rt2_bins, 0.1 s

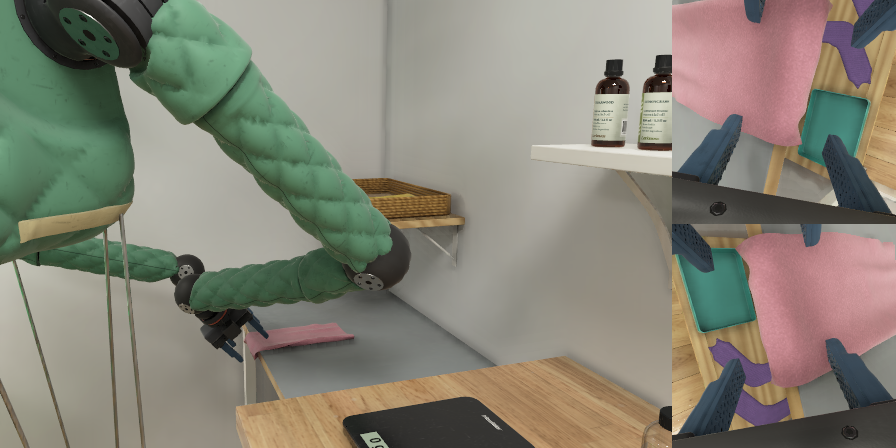R 595 87 810, 65 -16 -74, 63 -43 64, 70. L 648 167 810, 38 -55 -74, -63 43 -64, 70. Base. Camera -360 -895 1360, 78 60 -18, 61 -80 0

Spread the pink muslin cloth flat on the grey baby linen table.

0 127 129 125 128 128 128 92 127 128 126 128 128 128 93 128 128 128
